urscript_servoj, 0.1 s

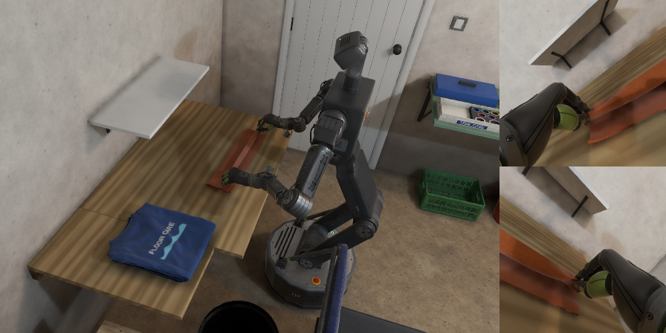R joints 30 50 -85 118 -44 -72 102, 442 -169 51, 63 -1 -78, 78 1 63, 0, tips 16 39 125, 22 52 126, 3 49 126, -12 47 121, -28 49 109. L joints 2 64 -53 118 -51 -51 108, 429 285 50, 62 1 -79, -79 0 -62, 0, tips 15 -41 125, 22 -54 127, 3 -50 125, -13 -47 122, -28 -49 110. Torso joints 467. Base. Camera -105 1557 1327, 24 -72 -65, -92 -38 7
servoj([0.5246, 0.8643, -1.4762, 2.0543, -0.7744, -1.2499, 1.7817]) # right
rq_move(255) # right
set_thumb([0.016, 0.039, 0.125]) # right
set_index([0.022, 0.052, 0.126]) # right
set_middle([0.003, 0.049, 0.126]) # right
set_ring([-0.012, 0.047, 0.121]) # right
set_little([-0.028, 0.049, 0.109]) # right
servoj([0.0374, 1.1209, -0.9177, 2.0609, -0.8880, -0.8892, 1.8919]) # left
rq_move(255) # left
set_thumb([0.015, -0.041, 0.125]) # left
set_index([0.022, -0.054, 0.127]) # left
set_middle([0.003, -0.050, 0.125]) # left
set_ring([-0.013, -0.047, 0.122]) # left
set_little([-0.028, -0.049, 0.110]) # left
set_torso([0.467])
set_base([0.000, 0.000, 0.0000])

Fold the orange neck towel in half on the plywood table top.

servoj([0.5104, 0.8601, -1.4817, 2.0411, -0.8141, -1.2544, 1.8027]) # right
set_thumb([0.022, 0.085, 0.097]) # right
set_index([0.018, 0.022, 0.110]) # right
set_middle([0.006, 0.035, 0.118]) # right
set_ring([-0.012, 0.046, 0.121]) # right
set_little([-0.028, 0.050, 0.109]) # right
servoj([0.0204, 1.1108, -0.9175, 2.0469, -0.9387, -0.8952, 1.9229]) # left
set_thumb([0.021, -0.085, 0.096]) # left
set_index([0.018, -0.025, 0.112]) # left
set_middle([0.005, -0.037, 0.118]) # left
set_little([-0.028, -0.050, 0.110]) # left
set_base([0.000, 0.000, -0.0002])
